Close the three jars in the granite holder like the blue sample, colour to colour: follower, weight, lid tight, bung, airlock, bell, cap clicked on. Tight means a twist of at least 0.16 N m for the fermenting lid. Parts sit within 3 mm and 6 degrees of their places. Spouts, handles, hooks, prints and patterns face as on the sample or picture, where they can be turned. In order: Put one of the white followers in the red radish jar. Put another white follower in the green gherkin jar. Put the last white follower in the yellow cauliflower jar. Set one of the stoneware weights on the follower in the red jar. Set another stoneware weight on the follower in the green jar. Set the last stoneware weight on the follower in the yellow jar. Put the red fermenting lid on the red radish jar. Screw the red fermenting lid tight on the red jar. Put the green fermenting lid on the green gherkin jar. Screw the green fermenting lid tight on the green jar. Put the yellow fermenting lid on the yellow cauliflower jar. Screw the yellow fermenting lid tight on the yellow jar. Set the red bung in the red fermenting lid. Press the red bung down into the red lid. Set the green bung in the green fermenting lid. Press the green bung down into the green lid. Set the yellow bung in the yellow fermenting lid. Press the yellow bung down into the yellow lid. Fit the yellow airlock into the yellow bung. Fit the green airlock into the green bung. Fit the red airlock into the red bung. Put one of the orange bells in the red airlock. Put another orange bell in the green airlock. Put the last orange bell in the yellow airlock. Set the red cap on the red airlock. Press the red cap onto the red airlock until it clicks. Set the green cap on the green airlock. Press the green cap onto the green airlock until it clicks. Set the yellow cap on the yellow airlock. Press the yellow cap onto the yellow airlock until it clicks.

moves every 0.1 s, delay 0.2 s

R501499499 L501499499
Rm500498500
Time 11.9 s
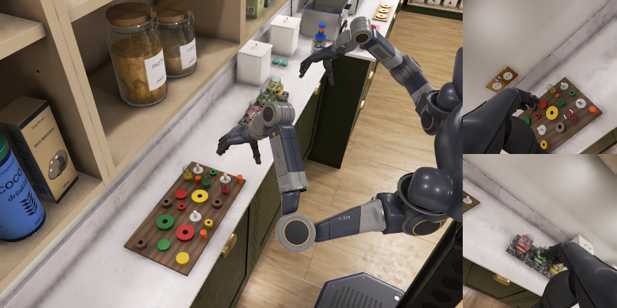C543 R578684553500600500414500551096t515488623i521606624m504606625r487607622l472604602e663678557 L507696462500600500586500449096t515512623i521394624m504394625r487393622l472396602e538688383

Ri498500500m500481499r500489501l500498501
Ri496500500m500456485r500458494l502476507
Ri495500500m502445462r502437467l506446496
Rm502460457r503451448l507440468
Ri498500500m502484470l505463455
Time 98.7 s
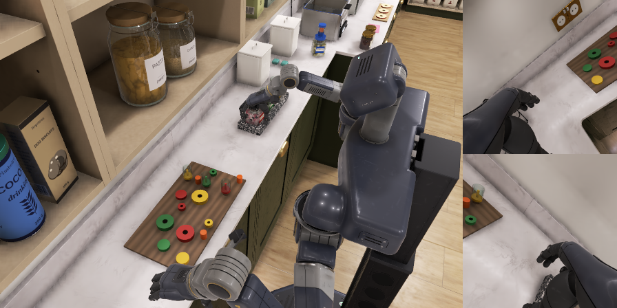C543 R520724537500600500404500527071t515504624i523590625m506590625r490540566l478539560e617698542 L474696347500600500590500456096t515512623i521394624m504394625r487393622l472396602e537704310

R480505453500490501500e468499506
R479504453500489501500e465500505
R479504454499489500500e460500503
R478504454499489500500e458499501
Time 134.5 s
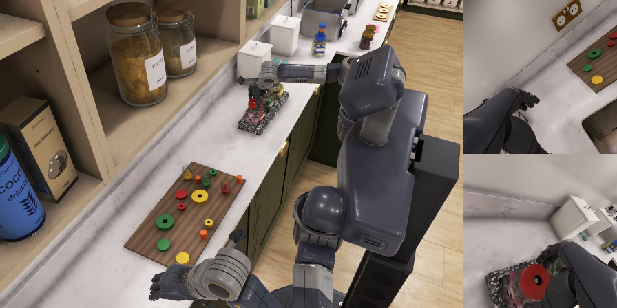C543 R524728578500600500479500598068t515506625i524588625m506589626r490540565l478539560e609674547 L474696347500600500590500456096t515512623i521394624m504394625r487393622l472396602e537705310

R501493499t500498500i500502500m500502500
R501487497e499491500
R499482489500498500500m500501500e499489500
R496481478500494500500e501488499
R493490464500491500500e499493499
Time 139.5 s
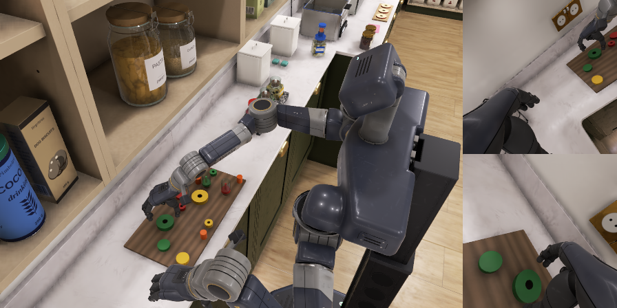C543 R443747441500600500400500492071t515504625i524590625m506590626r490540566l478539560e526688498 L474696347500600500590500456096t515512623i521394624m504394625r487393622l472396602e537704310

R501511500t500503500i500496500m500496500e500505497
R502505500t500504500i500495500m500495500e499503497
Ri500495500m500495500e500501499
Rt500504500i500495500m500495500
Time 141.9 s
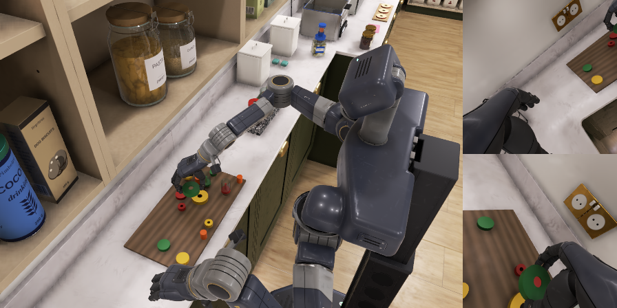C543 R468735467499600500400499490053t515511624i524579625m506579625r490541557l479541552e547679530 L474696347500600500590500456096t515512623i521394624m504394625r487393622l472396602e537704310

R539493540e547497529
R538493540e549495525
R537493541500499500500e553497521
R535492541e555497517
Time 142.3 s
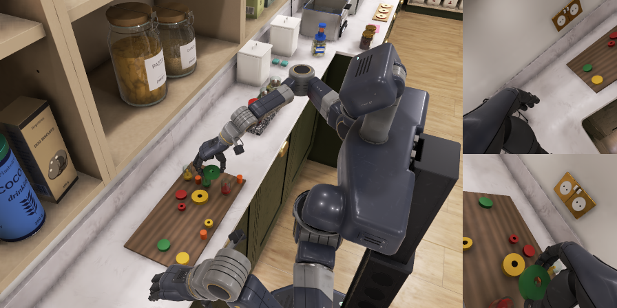C543 R485732484500600500401500490053t515511624i524579625m506579625r490542556l478542551e568677543 L474696347500600500590500456096t515512623i521394624m504394625r487393622l472396602e537705310

R534493542500499499500e555498512
R533492544e554499507
R531492545e553500502 Le498500500
R529493545500499500500e549502498
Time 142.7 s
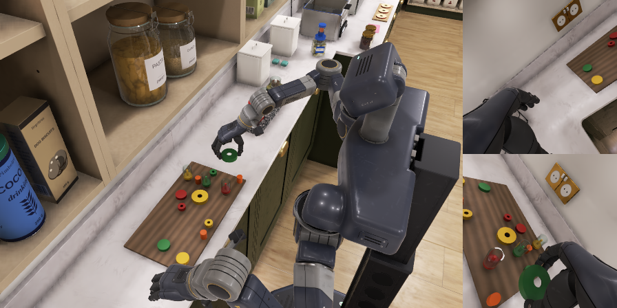C543 R500728503500600500401500488053t515511624i524579625m506579625r490542556l478542551e593677548 L474696347500600500590500456096t515512623i521394624m504394625r487393622l472396602e537705310

R527492547e545503495
R526492548500499499500e537506493
R524493548e531506493
R523493549500499500500e526506492
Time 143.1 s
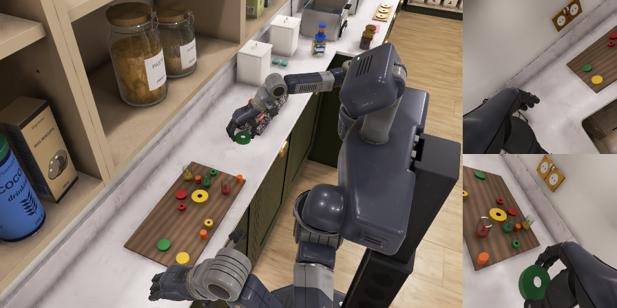C543 R512725524500600500401500487053t515511624i524579625m506579625r490542556l478542551e614678546 L474696347500600500590500456096t515512623i521394624m504394625r487393622l472396602e537705310

R521492550e520507493
R519492550501499500500e510504496
R517493550e506503498
R515491551500499500500e500502500
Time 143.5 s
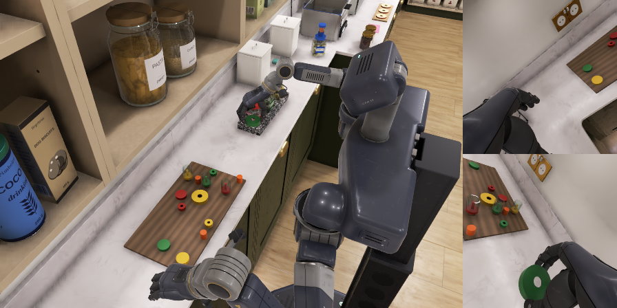C543 R522722546500600500401500486053t515511624i524579625m506579625r490542556l478542551e623681543 L474696347500600500590500456096t515512623i521394624m504394625r487393622l472396602e537705310

R515492552e495500502
R515493551501499499500e489500504
R515492551501499499500e486497505
R514493551e483492506
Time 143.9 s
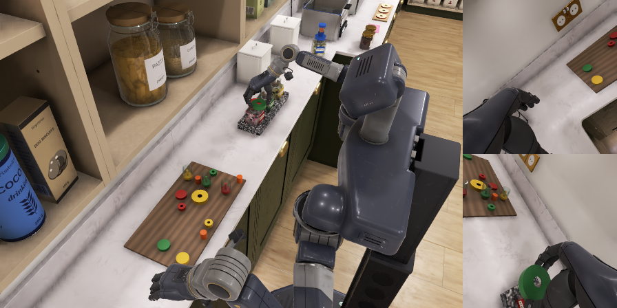C543 R528718569500600500401500485053t515511624i524579625m506579625r490542556l478542551e621682544 L474696347500600500590500456096t515512623i521394624m504394625r487393622l472396602e537705310

R514492552501499500500e477493507
R514493551e473490507
R513501545
R511508537
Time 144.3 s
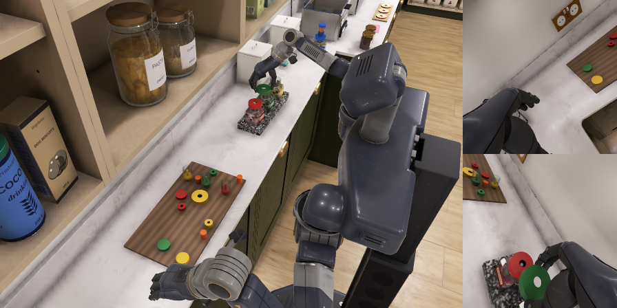C543 R534716592500600500401500483053t515511624i524579625m506579625r490542556l478542551e612678547 L474696347500600500590500456096t515512623i521394624m504394625r487393622l472396602e537705310

R507514522500500500500
R504514508
R502508501
hold
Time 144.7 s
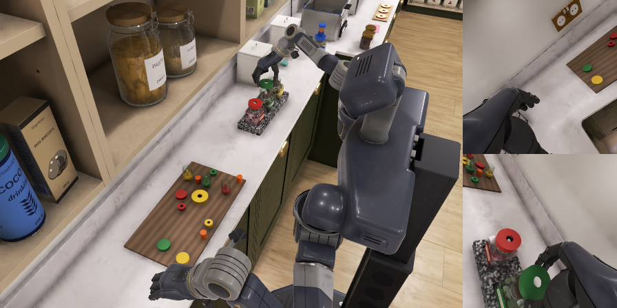C543 R537721603500600499402500483053t515511624i524579625m506579625r490542556l478542551e603679548 L474696347500600500590500456096t515512623i521394624m504394625r487393622l472396602e537705310

R501499498501500500500
hold
hold
hold
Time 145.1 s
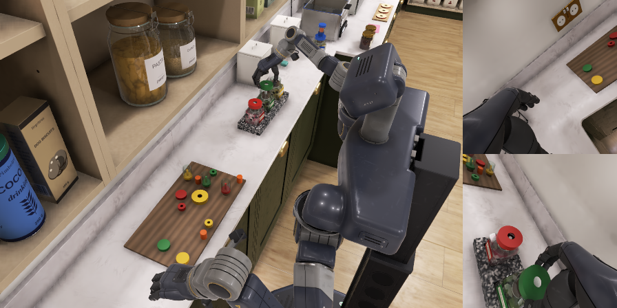C543 R537721603500600500402500483053t515511624i524579625m506579625r490542556l478542551e604680548 L474696347500600500590500456096t515512623i521394624m504394625r487393622l472396602e537705310

hold
hold
R501499498
hold
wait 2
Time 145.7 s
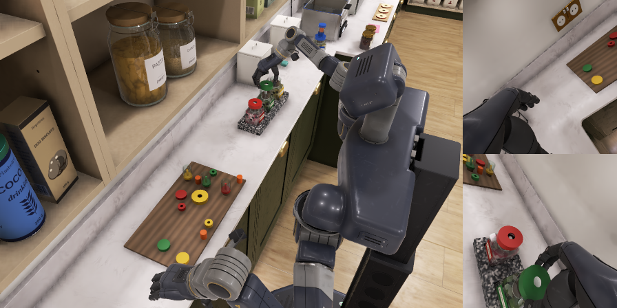C543 R537721603500600500401500483053t515511624i524579625m506579625r490542556l478542551e604680548 L474696347500600500590500456096t515512623i521394624m504394625r487393622l472396602e537705310

R500502499
R500505499
R500506498
R500506498
R501506499
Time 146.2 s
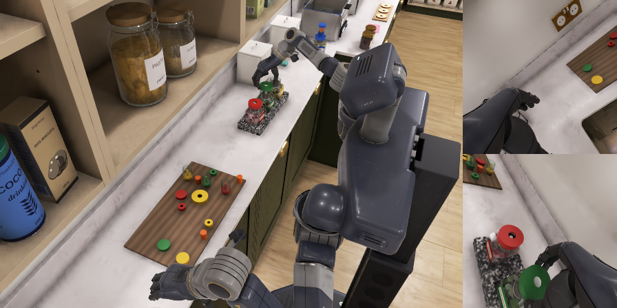C543 R537723603500600500402500483053t515511624i524579625m506579625r490542556l478542551e604681548 L474696347500600500590500456096t515512623i521394624m504394625r487393622l472396602e537705310

R501506500
R501505500
R501504499
R501502499
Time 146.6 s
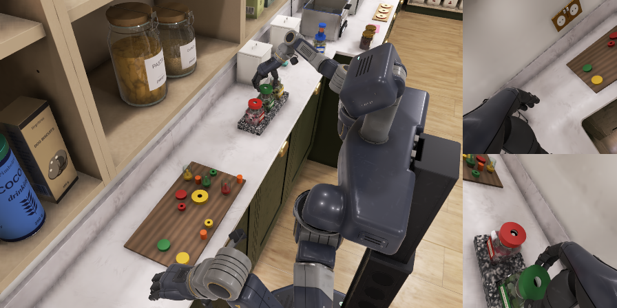C543 R537727603500600500402500483053t515511624i524579625m506579625r490542556l478542551e604683548 L474696347500600500590500456096t515512623i521394624m504394625r487393622l472396602e537705310

hold
hold
R501501499500511500500
R501500499500524500500e529502496
R501500500500534500500
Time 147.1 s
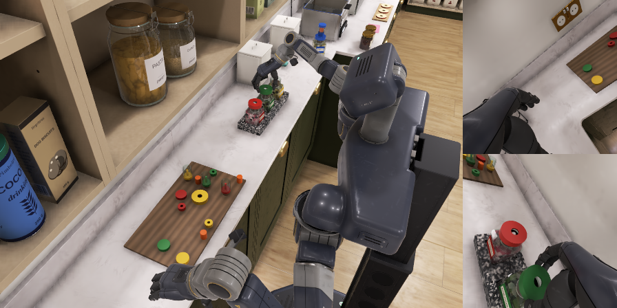C543 R537727603500600500401500485053t515510624i524579625m506579625r490542556l478542551e607684547 L474696347500600500590500456096t515512623i521394624m504394625r487393622l472396602e537705310

R501500500500540500500e532493493
R502500500500541500500
R501500500500539501500e517479496
R501500499500539501500
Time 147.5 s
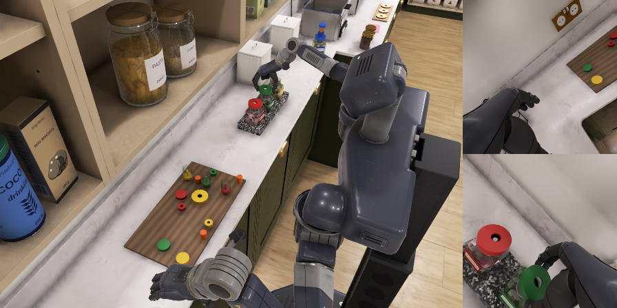C543 R537727603501600500407501538053t514511624i524579625m507579625r490542556l478542551e620681544 L474696347500600500590500456096t515512623i521394624m504394625r487393622l472396602e537705310

R501500499500539500500e497482501
R501500499500539500500e491499503
R501500499500542500500t503513499r500501500e482503506
R501500499499546500500
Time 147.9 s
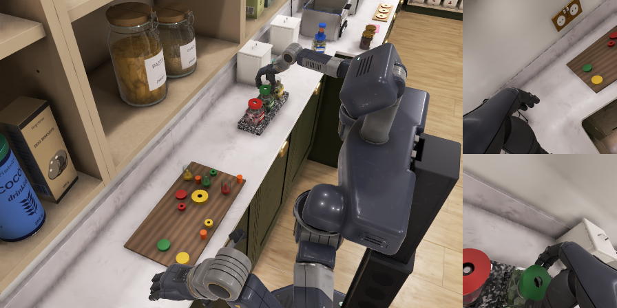C543 R537727603500600500444500583053t514511624i524579625m507579625r490542556l478542551e621674544 L474696347500600500590500456096t515512623i521394624m504394625r487393622l472396602e537705310

R501500499500548500500
R501500499500547500500e459493507
R501500499500541500500
R501500499500532499500
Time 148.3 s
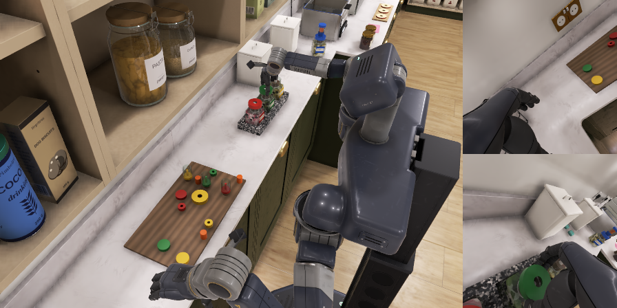C543 R537727603499600500510500600053t515511624i524579625m506579625r490543556l478542551e607672547 L474696347500600500590500456096t515512623i521394624m504394625r487393622l472396602e537705310

R501500499499519499500
R501499499499507500500
hold
hold
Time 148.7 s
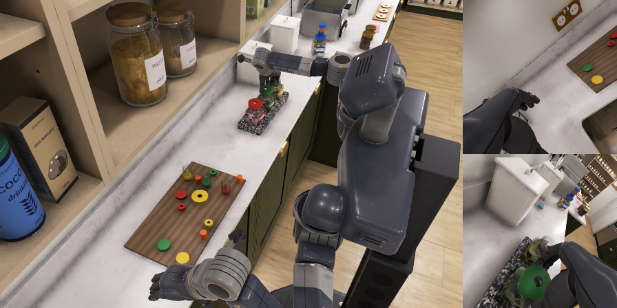C543 R537727603500600500547500588053t515511624i524579625m506579625r490543556l478542551e598672548 L474696347500600500590500456096t515512623i521394624m504394625r487393622l472396602e537705310

Rt502511499m500495499
Rt500504500i499498500m500498500
Rt500499500i500501500m500501500
R501500499500498500500t500498500i500502500m500502500
R501500499500489500500t500497500i500503500m500503500
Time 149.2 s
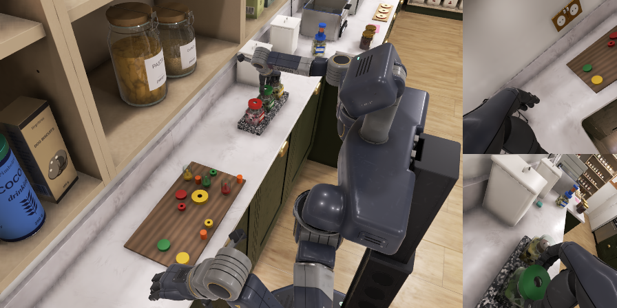C543 R537727603500600500547500588054t515510624i524580625m506579626r490543556l478542551e597672548 L474696347500600500590500456096t515512623i521394624m504394625r487393622l472396602e537705310

R501500499500477500500t500496500i500504500m500504500e521497499
R501499499500465500500t500496500i500507500m500507500r500500503l500499503
R501499499500456500500t500498500r500499504
R501499499500453501500r500497505l501498506e540509492
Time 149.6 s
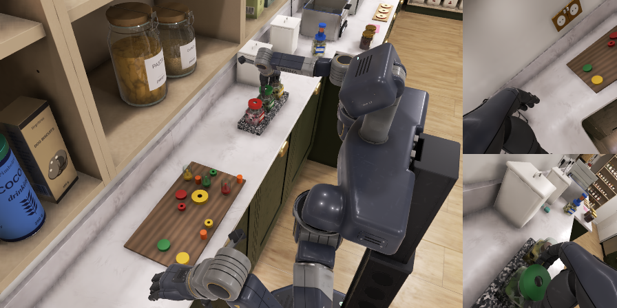C543 R537727603500600500524500597062t515506624i524584625m506584626r490543556l478542551e607672547 L474696347500600500590500456096t515512623i521394624m504394625r487393622l472396602e537705310

R501499499500454501500r500498505l500499503e532507492 Le500499500
R501499500500457501500r500499505l500500503e523507493 Le499500500
R501499500500460501500r500501503l500500502
R501499500500461500500r500500502
